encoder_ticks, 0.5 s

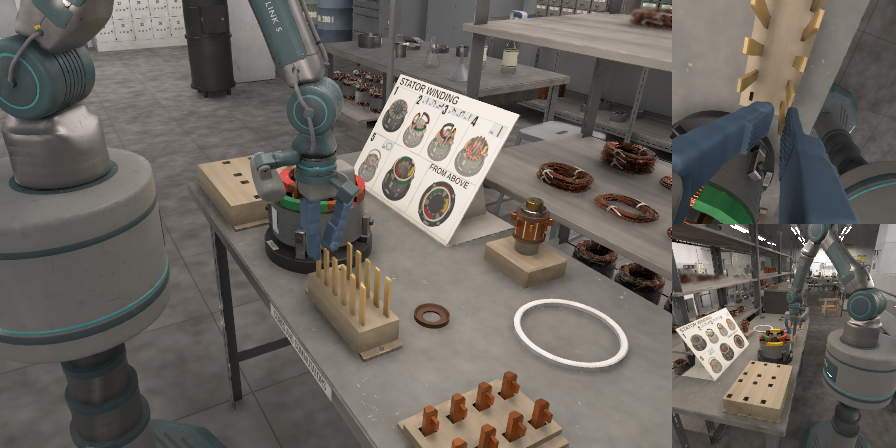R joints 58 36 122 0 22 -128, 271 -379 104, 0 1 -100, -94 33 1, 13. Torso joints 256. Base. Camera -292 -941 567, 65 60 -46, 68 -74 0
2703,2461,3434,2050,2301,588,13,256,0,0,2048

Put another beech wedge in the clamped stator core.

2703,2458,3433,2050,2305,588,0,256,0,0,2048
